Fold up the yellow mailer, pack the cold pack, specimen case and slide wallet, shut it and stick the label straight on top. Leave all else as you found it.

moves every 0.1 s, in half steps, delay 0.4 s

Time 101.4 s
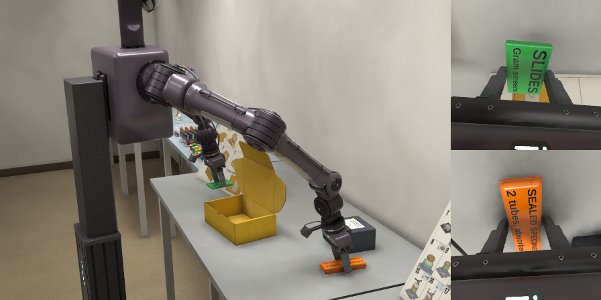C516 R582703632523597506476500597053e520584594 L487686786521597510456500590057e412577797

hold
R498498498500500500497
hold
R498498500500500500497
hold
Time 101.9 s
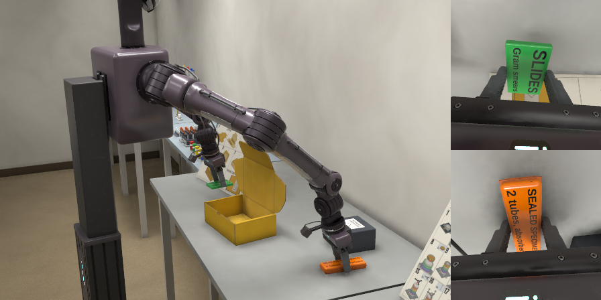C516 R582703632523597506476500597047e520584594 L487686786521597510456500590057e412577798

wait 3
R498498498
R498472498
R498426500
R500418500e500456471
R498454500
hold
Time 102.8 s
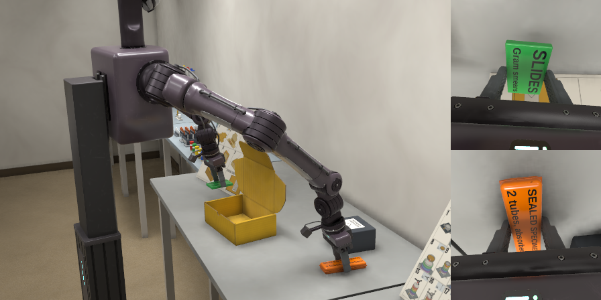C516 R582701632523597506476500597045e520583593 L487686786521597510456500590057e412577798

L500500500500498500500
hold
R498498498
hold
L496498499
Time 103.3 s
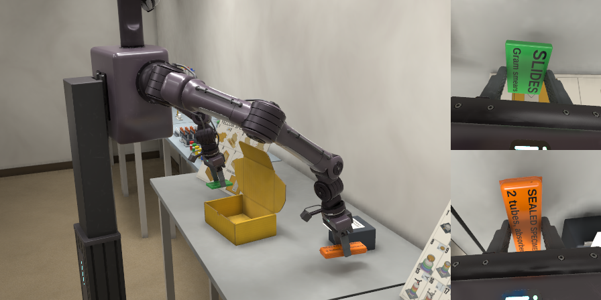C516 R582690632523597506476500597045e520577588 L487686786521597511456500590057e412577797

R496496499
hold
hold
hold
B496500500
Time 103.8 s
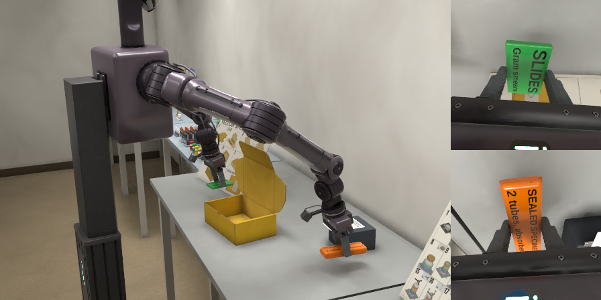C516 R582690632523597506476500597045e520577588 L487686786521597511455500589057e412577797

B484501501
B468501502
R489492496500500498500 B455501502
B448502503
B448502503
B456502502
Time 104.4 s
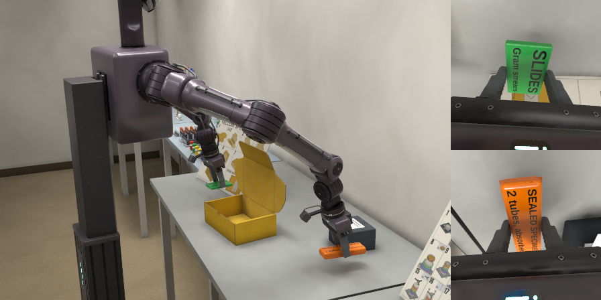C516 R579691631522597506476500597045e513577585 L484687785521597510455500589057e405576795

B469501501
B485500501
hold
hold
hold
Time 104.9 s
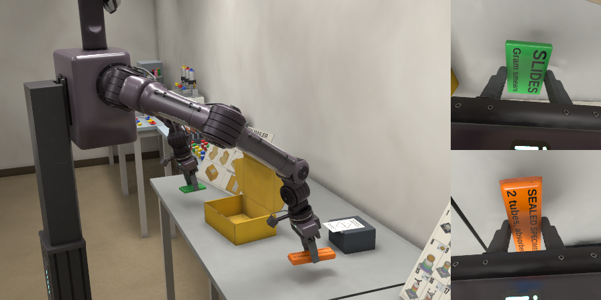C516 R553689620524597506475500597045e492577576 L457685773522597511454500589057e382577784

hold
hold
hold
hold
hold
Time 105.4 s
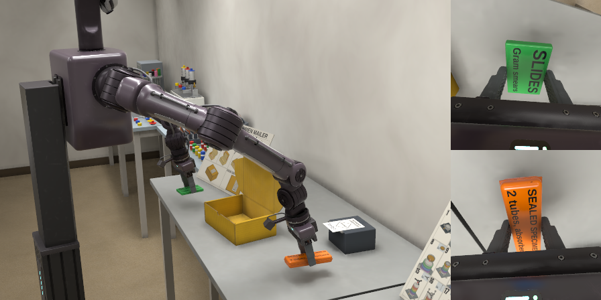C516 R554691621523597506475500597045e491577576 L458686774521597511454500589057e381577784

hold
R477478536500498500500
R453454569500496500500
R444444583500494500500
R446448581500494500500
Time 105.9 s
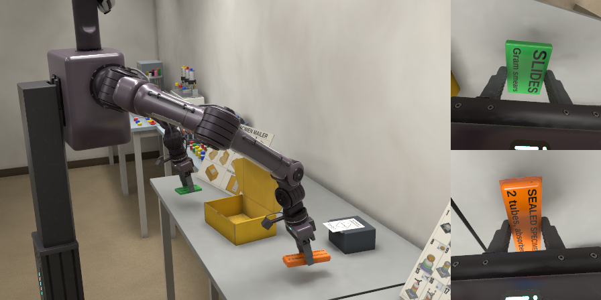C516 R553690620523597506475500597045e491577576 L456686773521597511454500589057e381577784

R448450583500494500500e516492527
R448452583500494500500e520490535
R450450582500494500500
R447452581500496500500
R446454583500496500500
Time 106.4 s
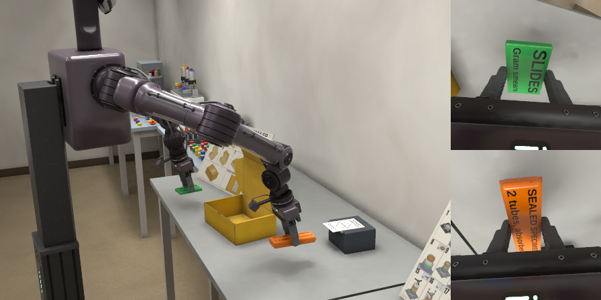C516 R541679639523597507471500596045e493574577 L456686773521597511454500589057e381577784

R444460583500494500500
R444470585500494500500e521498571
R444484585500494500500
R443500588500494500500
R443514588500494502500
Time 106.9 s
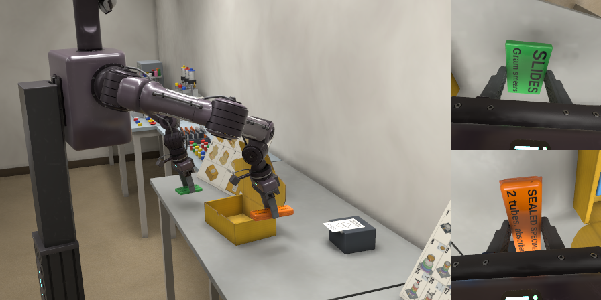C516 R527666662523597508466500594045e498574589 L456686773521597511454500589057e381577784

R443522588500494500500
R443522588500494500500e492520596
R442522586e485518595
R444522585502496500500e478520590
R447526587502494500500e470522590
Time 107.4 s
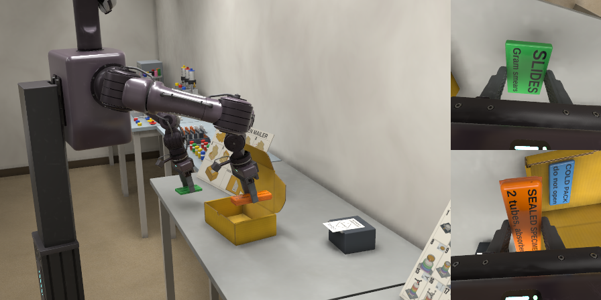C516 R513665687522597509461500592045e500578612 L456686773521597511454500589057e381577784

R455526587502494500500e464516591
R488528578500496500500
R520528565500496500500
R524516536502498500500
hold
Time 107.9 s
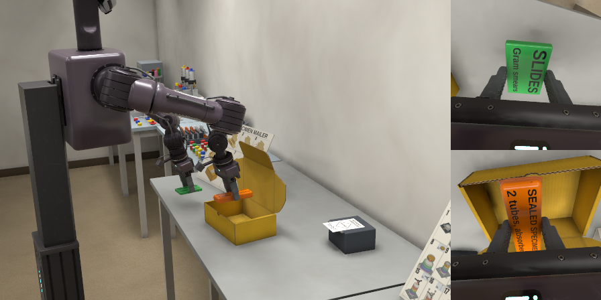C516 R498673712522597510456500590045e494583637 L456686773521597511454500589057e381577784

R503496495
hold
R499500496
R502516498
R504534497
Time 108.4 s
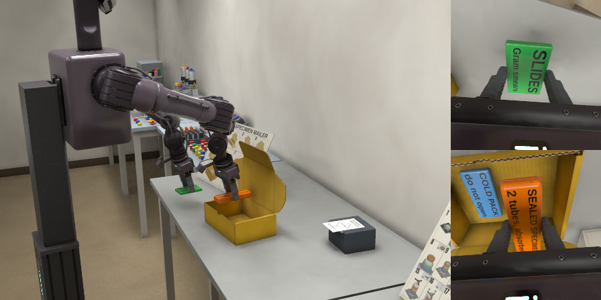C516 R500678724521597511455500589045e489584646 L456686773521597511454500589057e381577784

R501552496
R499566494
R499574494
R499570496
R498548498
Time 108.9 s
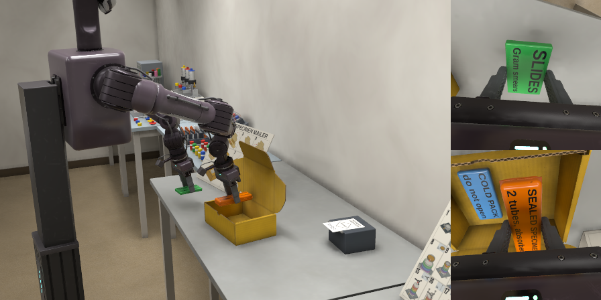C516 R501683724521597511455500589045e487588647 L456686774521597511454500589057e381577784

R498526498
R499514496
R501508496502500498513
R497502496
R497500496500500500500
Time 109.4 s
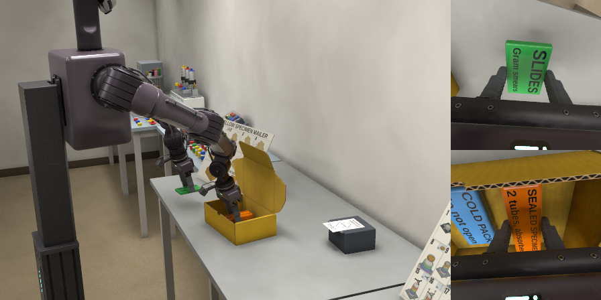C516 R501701724521597511455500589045e480595650 L456686773521597511454500589057e381577784

hold
hold
hold
hold
hold
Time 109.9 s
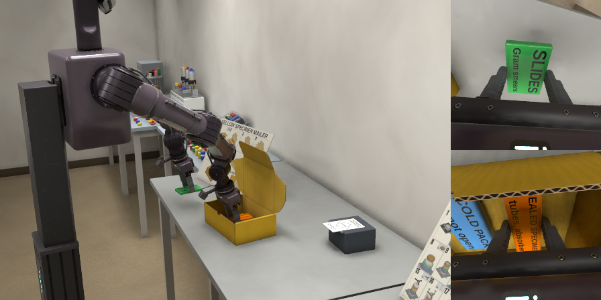C516 R501702723522597511455500589057e479596651 L456686773521597511454500589057e381577784

R499498496
hold
R499498496
hold
R501498494
hold
R499498496
hold
Le497512496
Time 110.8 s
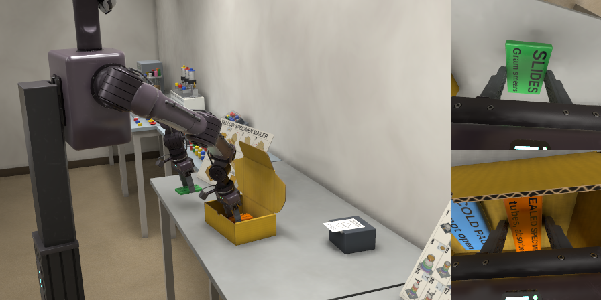C516 R501702723522597511455500589058e479596650 L456686773521597511454500589057e381577784

Le491522494
Le491522494
Le491522494
Re496494511 Le492522493
hold
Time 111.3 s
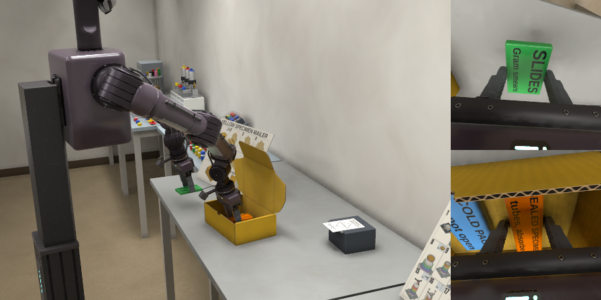C516 R501702723522597511455500589058e479596650 L456686773521597511454500589057e379579783

hold
hold
R500472498
R500448498
R499440496
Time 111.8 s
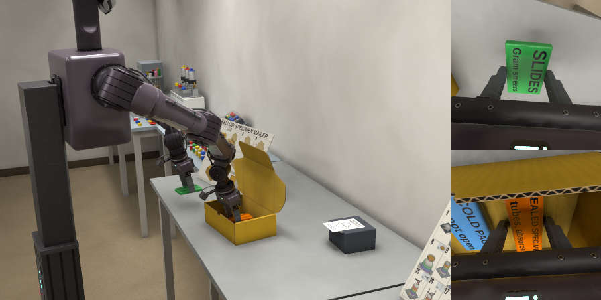C516 R501702723522597511455500589058e479595651 L456686773521597511454500589057e377582782

R497438495
R490424492
R483412485e530462479 L501494494
R477424470e532468469 L516478470
R478448454502500498500e528482459 L533462444
